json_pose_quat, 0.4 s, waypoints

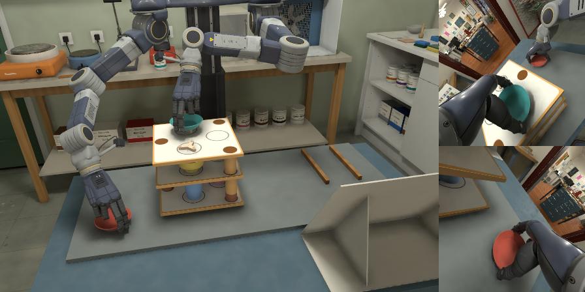R 593 -363 32, 0 0 -100, 87 50 0, 91, tips 15 -8 123, 24 98 125, 6 98 125, -10 40 66, -21 39 59. L 426 -140 228, 0 0 -100, -94 34 0, 93, tips 15 7 124, 23 -100 125, 6 -100 125, -10 -43 56, -22 -42 51. Base. Camera 1367 -183 649, -87 14 -48, 17 98 -3
{"right": {"position": [0.593, -0.363, 0.032], "rotation": [0.000, 0.502, 0.865, 0.001], "gripper": 0.091, "thumb": [0.015, -0.008, 0.123], "index": [0.024, 0.098, 0.125], "middle": [0.006, 0.098, 0.125], "ring": [-0.010, 0.040, 0.066], "little": [-0.021, 0.039, 0.059]}, "left": {"position": [0.426, -0.140, 0.228], "rotation": [0.000, 0.576, -0.818, 0.001], "gripper": 0.093, "thumb": [0.015, 0.007, 0.124], "index": [0.023, -0.100, 0.125], "middle": [0.006, -0.100, 0.125], "ring": [-0.010, -0.043, 0.056], "little": [-0.022, -0.042, 0.051]}, "base": [0.000, 0.000, 0.000]}

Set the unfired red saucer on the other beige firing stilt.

{"right": {"rotation": [0.001, 0.502, 0.865, 0.001], "gripper": 0.075, "thumb": [0.015, 0.008, 0.126], "index": [0.023, 0.093, 0.127], "middle": [0.006, 0.094, 0.125], "ring": [-0.010, 0.040, 0.061], "little": [-0.020, 0.040, 0.055]}, "left": {"position": [0.426, -0.139, 0.236], "gripper": 0.096, "thumb": [0.015, 0.012, 0.123], "index": [0.023, -0.105, 0.124], "middle": [0.006, -0.105, 0.125], "ring": [-0.010, -0.041, 0.062], "little": [-0.021, -0.040, 0.056]}}
